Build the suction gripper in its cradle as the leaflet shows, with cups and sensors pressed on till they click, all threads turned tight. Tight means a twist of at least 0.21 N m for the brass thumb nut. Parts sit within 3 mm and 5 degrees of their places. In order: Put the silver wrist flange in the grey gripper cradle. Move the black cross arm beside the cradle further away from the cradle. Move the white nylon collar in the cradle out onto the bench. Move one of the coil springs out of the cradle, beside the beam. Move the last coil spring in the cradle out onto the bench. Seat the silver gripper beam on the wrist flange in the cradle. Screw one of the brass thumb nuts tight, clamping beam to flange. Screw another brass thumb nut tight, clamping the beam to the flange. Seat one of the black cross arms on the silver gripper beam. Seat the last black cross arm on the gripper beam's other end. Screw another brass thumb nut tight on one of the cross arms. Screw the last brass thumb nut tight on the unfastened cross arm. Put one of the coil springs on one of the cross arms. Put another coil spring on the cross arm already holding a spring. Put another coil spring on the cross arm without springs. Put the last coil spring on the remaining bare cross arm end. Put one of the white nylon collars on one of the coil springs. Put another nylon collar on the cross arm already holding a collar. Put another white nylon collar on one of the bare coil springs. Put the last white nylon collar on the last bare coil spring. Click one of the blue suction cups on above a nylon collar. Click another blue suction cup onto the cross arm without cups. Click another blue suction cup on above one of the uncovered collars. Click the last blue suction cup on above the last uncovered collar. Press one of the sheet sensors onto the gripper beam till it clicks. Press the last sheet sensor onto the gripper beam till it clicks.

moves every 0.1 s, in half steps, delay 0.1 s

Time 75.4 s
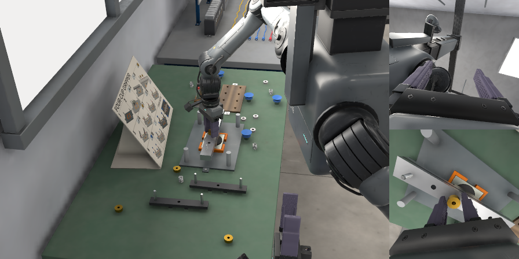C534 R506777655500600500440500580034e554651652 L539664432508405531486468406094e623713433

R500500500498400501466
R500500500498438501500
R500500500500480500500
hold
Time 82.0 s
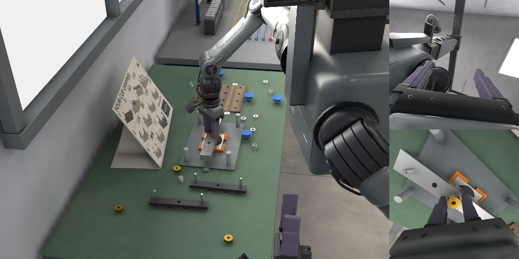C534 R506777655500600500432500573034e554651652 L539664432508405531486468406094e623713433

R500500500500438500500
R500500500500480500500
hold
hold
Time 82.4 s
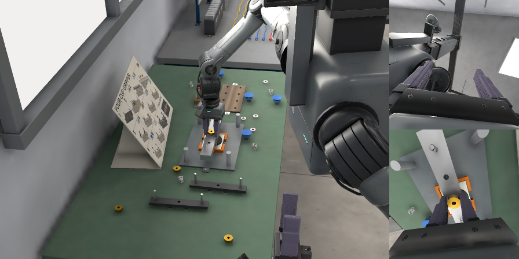C534 R506778655500600500406500533028e554650652 L539664432508405531486468406094e623713433

R500500500500500500500
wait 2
R500500500500546500500
R500500500500594500500
R500500500500608500500
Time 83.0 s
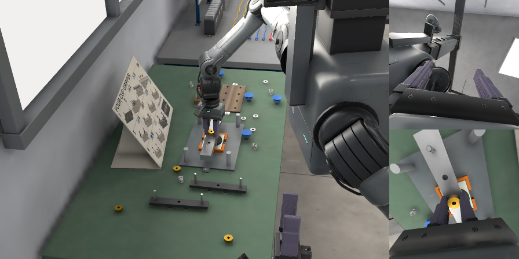C534 R506778655500600500411500546027e554651652 L539664432508405531486468406094e623713433

R500500500500608500500
R498500501500610500500
R498500501500610500500
R498500501500608500500
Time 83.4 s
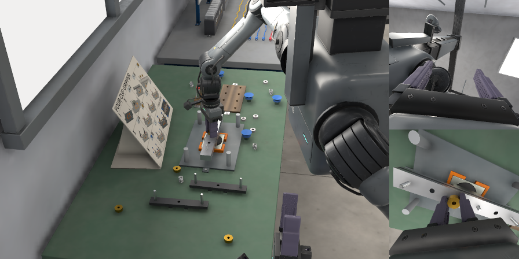C534 R506778655500600500476500597027e554650652 L539664432508405531486468406094e623713433

R498500501500610500500
R498500501500610500500
R498500501500608500500
R498500501500610500500
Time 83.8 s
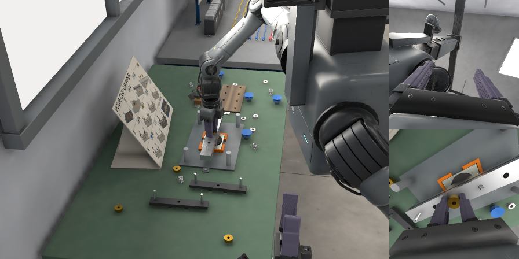C534 R506778655500600500556500583027e554650652 L539664431508405531486468406094e623713433

R500500503500610500500
R500500503500608500500
R500500503500610500500
R500500503500610500500
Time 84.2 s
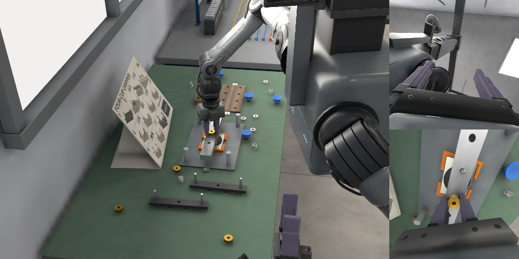C534 R506778655500600500599500513027e554650652 L539664431508405531486468406094e623713433

R500500503500610500500
R500500503500610500500
R500500503500608500500
R501500502500608500500
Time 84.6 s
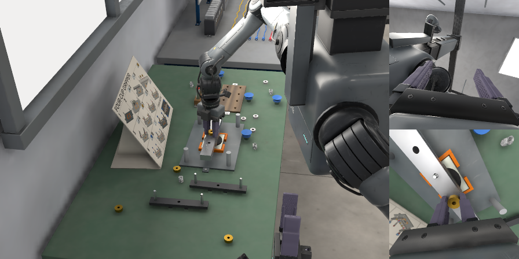C534 R506778655500600500575500434027e554651652 L539664431508405531486468406094e623713433

R501500502500610500500
R501500502500610500500
R501500502500610500500
R501500502500608500500
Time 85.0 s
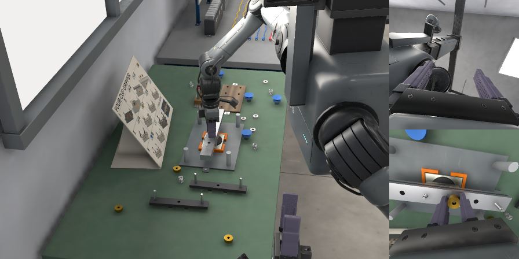C534 R506778655500600500500500400027e554651652 L539664432508405531486468406094e623713433

R501500502500608500500
R501500502500610500500
R500500500500602500510
R500500500500562500507
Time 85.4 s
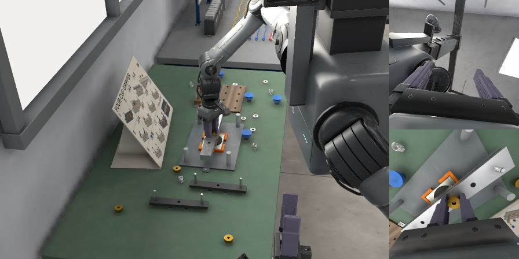C534 R506778655500600500426500433027e554651652 L539664432508405531486468406094e623713433

R500500500500522500500
hold
R500500500500492500500
R500500500500452500500
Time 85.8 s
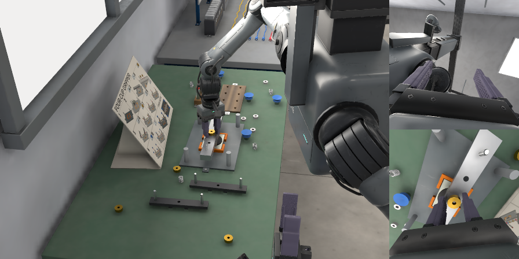C534 R506778655500600500410500457036e554651652 L539664432508405531486468406094e623713433

R500500500500410500500
R500500500500394500500
R500500500500392500500
R500500500500390500500
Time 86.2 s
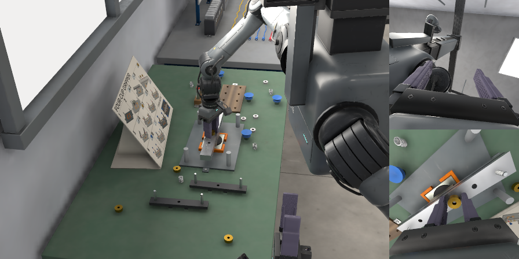C534 R506778655500600500448500415034e554651652 L539664432508405531486468406094e623713433

R500500500500390500500
R500500500500392500500
R500500500500392500500
R500498500500390500500
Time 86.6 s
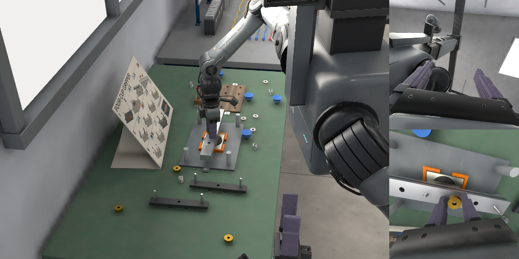C534 R506778655500600500529500404034e554651652 L539664432508405531486468406094e623713433

R500498500500390500500
R500500500500390500500
R500502500500392500500
R500500500500392500500
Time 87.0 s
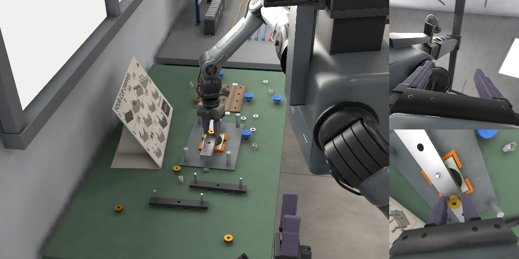C534 R506778655500600500591500458034e554650652 L539664432508405531486468406094e623713433

R500500500500390500500
R500500500500390500500
R500500500500392500500
R500500500500392500500
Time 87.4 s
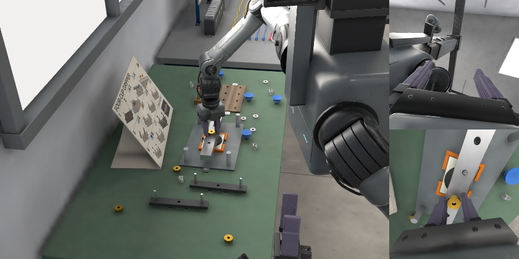C534 R506778655500600500591500541034e554651652 L539664432508405531486468406094e623713433

R500500500500390500500
R500500500500390500500
R500500500500392500500
R500500500500392500500
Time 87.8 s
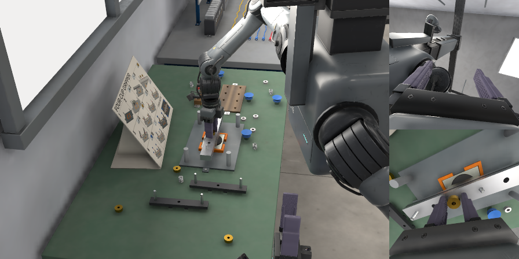C534 R506778655500600500530500595034e554651652 L539664432508405531486468406094e623713433

R500500500498390501500
R500500500498390501500
R500500500500392500500
R500500500500392500500
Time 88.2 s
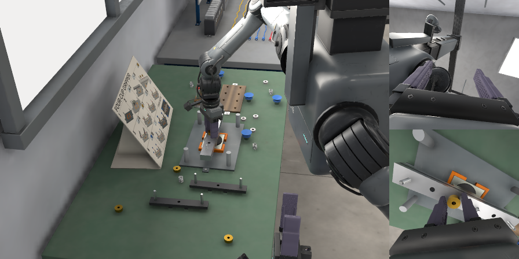C534 R506778655500600500449500586034e554651652 L539664432508405531486468406094e623713433

R500500500500398500466
R500500500500436500500
hold
hold
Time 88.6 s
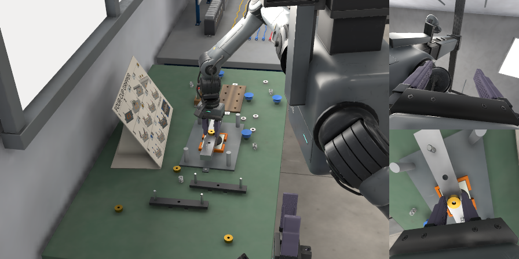C534 R506778655500600500406500534030e554651652 L539664432508405531486468406094e623713433

hold
hold
R500500500500546500500
R500500500500594500500
R500500500500608500500
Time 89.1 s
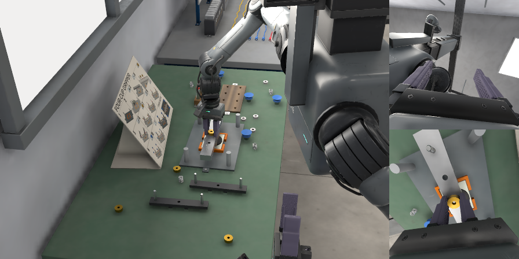C534 R506778655500600500411500546027e554651652 L539664432508405531486468406094e623713433

R500500500500610500500
R498500501500610500500
R498500501500608500500
R498500501500610500500
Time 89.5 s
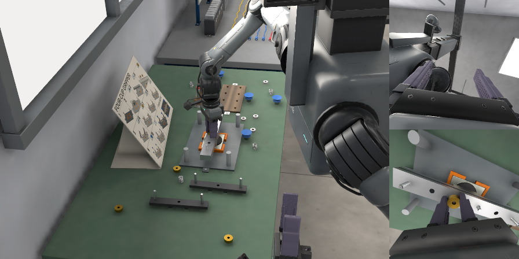C534 R506778655500600500475500597027e554651652 L539664432508405531486468406094e623713433

R498500501500610500500
R498500501500608500500
R498500501500610500500
R498500501500610500500
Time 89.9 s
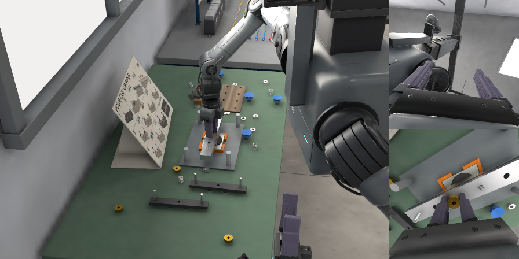C534 R506778655500600500556500583027e554650652 L539664431508405531486468406094e623713433

R500500503500610500500
R500500503500610500500
R500500503500610500500
R500500503500608500500
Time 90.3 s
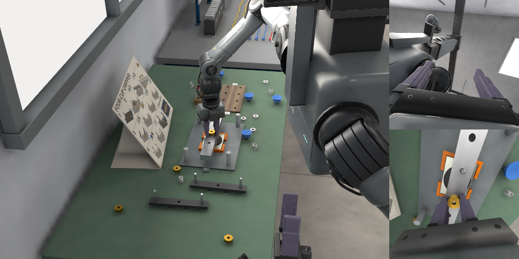C534 R506778655500600500599500512027e554650652 L539664431508405531486468406094e623713433

R500500503500608500500
R500500503499610498500
R500500503499610498500
R501500502502610499500
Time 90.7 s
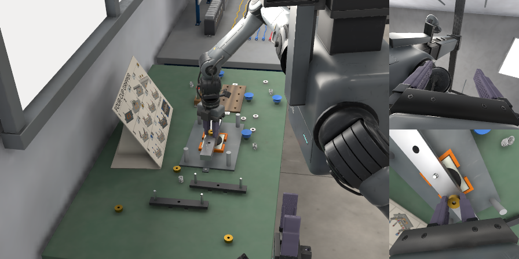C534 R506778655500600500575500434027e554651652 L539664431508405531486468406094e623713433

R501500502502610499500
R501500502500610500500
R501500502500608500500
R501500502500608500500
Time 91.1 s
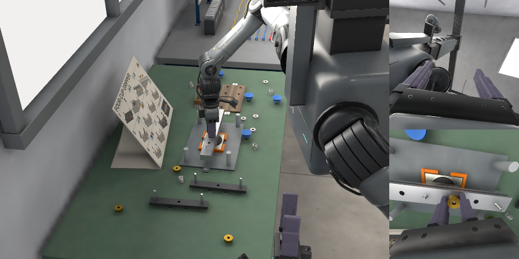C534 R506778655500600500500500400027e554651652 L539664432508405531486468406094e623713433

R501500502500610500500
R501500502500610500500
R500500500500602500510
R500500500500562500507
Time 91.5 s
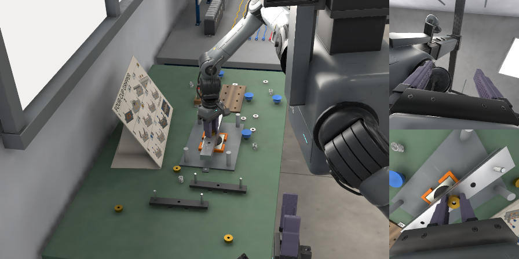C534 R506778655500600500426500433027e554651652 L539664432508405531486468406094e623713433

R500500500500520500500
hold
hold
hold
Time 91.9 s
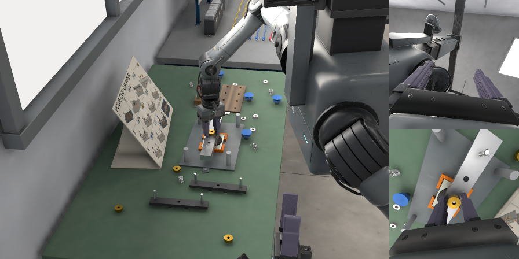C534 R506778655500600500410500456034e554651652 L539664432508405531486468406094e623713433

R500500500500492500500
R500500500500454500500
R500498500500412500500
R500498500500394500500
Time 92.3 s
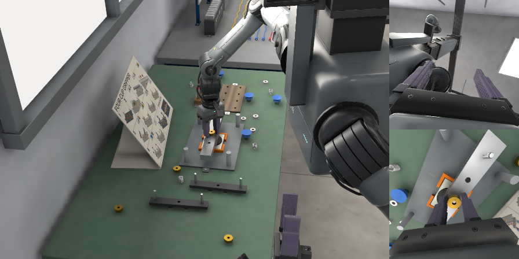C534 R506778655500600500418500443034e554651652 L539664432508405531486468406094e623713433

R500500500500392500500
R500500500500392500500
R500500500500392500500
R500500500500392500500
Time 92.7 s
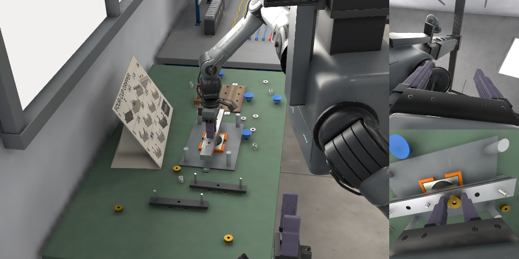C534 R506778655500600500487500401034e554651652 L539664432508405531486468406094e623713433

R500500500500392500500
R500500500500392500500
R500500500500390500500
R500500500500392500500
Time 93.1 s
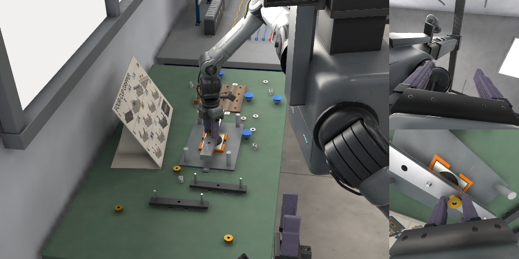C534 R506778655500600500565500424034e554651652 L539664432508405531486468406094e623713433

R500500500500392500500
R500500500500392500500
R500500500500392500500
R500500500500392500500
